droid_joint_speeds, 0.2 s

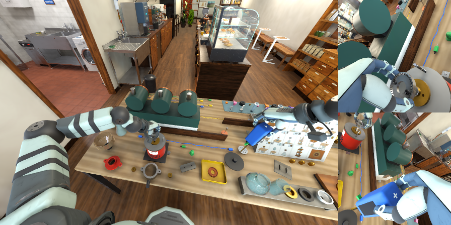R joints 170 50 11 108 28 -37 -76, 470 -300 1201, 0 -1 -100, 70 71 0, 35, tips 20 12 104, 19 61 105, 5 58 104, -8 32 49. L joints 89 54 89 118 60 24 -56, 489 164 1014, -1 1 -100, -91 41 1, 51, tips 13 -6 104, 20 -69 105, 5 -70 105, -9 -36 47. Torso joints 829. Base. Head 10 45. Camera 135 14 1565, 69 12 -71, 17 -98 0

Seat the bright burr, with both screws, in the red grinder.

[0.00, 0.00, 0.00, 0.00, 0.00, 0.00, 0.00, 0.75, 0.000, 0.000, 0.000, 0.000, 0.000, 0.000, 0.000, 0.000, 0.000, 0.000, 0.000, 0.000, -0.08, -0.07, -0.09, -0.05, -0.03, 0.18, 0.14, 0.56, 0.000, 0.000, 0.000, 0.000, 0.000, 0.000, 0.000, 0.000, 0.000, 0.000, 0.000, 0.000, 0.000, 0.000, 0.000, 0.00, 0.00, 0.00]
